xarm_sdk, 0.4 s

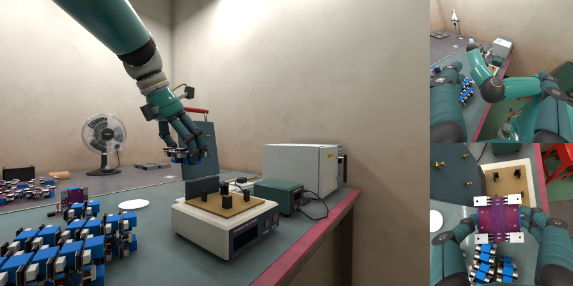R 529 -346 990, -2 -49 -87, -100 7 -2, 68, tips 0 -47 145, 12 38 147, -12 38 147. L 294 30 1346, 24 -93 -29, -94 -29 15, 126, tips 0 75 145, 12 -74 147, -12 -74 147. Camera 164 -65 1025, 70 -72 -3, -72 -70 0
right.set_servo_cartesian([528.9, -346.2, 990.1, -178.8, -29.3, -94.6])
right.set_gripper_position(459)
right.move_thumb(0.0, -47.3, 145.4)
right.move_index(11.5, 37.7, 146.6)
right.move_middle(-11.5, 38.0, 146.7)
left.set_servo_cartesian([294.2, 29.5, 1346.3, 152.5, -70.9, -46.6])
left.set_gripper_position(850)
left.move_thumb(0.0, 75.2, 145.4)
left.move_index(11.5, -74.1, 146.5)
left.move_middle(-11.5, -74.1, 146.5)

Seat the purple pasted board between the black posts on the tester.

right.set_servo_cartesian([502.7, -407.7, 950.3, -179.2, -29.5, -91.6])
right.set_gripper_position(358)
right.move_thumb(0.0, -23.6, 142.5)
right.move_index(11.5, 18.4, 143.5)
right.move_middle(-11.5, 18.7, 143.6)
left.set_servo_cartesian([294.4, 29.3, 1346.4, 152.5, -70.9, -46.6])
